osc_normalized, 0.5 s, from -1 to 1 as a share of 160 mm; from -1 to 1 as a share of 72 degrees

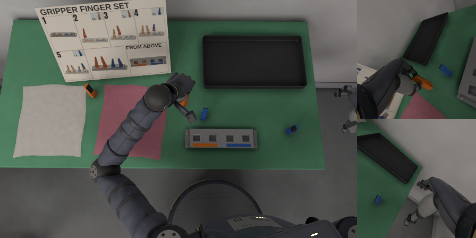R 430 -330 200, 0 0 -100, 100 0 0, 96, tips 15 -12 123, 21 106 124, 4 106 125, -13 107 122, -28 104 102. L 532 157 132, 0 -1 -100, -76 65 0, 3, tips 15 -34 124, 17 -60 125, 6 -44 69, -10 -40 61, -21 -40 55. Base. Camera 219 197 1040, 25 -2 -97, -6 -100 0

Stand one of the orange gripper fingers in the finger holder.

[0.000, 0.000, 0.000, 0.000, 0.000, 0.000, -1.00, 0.000, 0.000, 0.000, 0.000, 0.000, 0.000, 0.000, 0.000, 0.000, 0.000, 0.000, 0.000, 0.000, 0.000, 0.000, -0.129, -0.042, 0.048, 0.001, 0.000, -0.114, 1.00, 0.000, 0.000, 0.000, 0.000, 0.000, 0.000, 0.001, -0.001, -0.021, -0.005, -0.006, -0.015, -0.004, -0.001, -0.013, 0.000, 0.000, 0.000]
